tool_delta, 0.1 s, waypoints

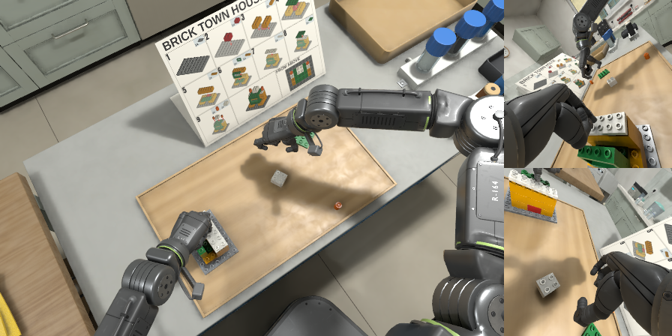R 68 810 375, 9 99 -7, -98 10 14, 28, tips 12 11 90, 13 68 91, 6 36 62, -8 33 55, -18 33 50. L -90 785 174, 20 95 25, -37 31 -87, 0, tips 17 -36 68, 15 -37 103, 5 -37 62, -8 -34 55, -19 -32 50. Base. Camera 1733, 1 93 38, 100 -1 0

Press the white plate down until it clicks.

R439467510500498524501t500499500i500500500m500500499r500500500l500500500 L500500499500500499500t500499500i499497501m500500500r500500500l500500500
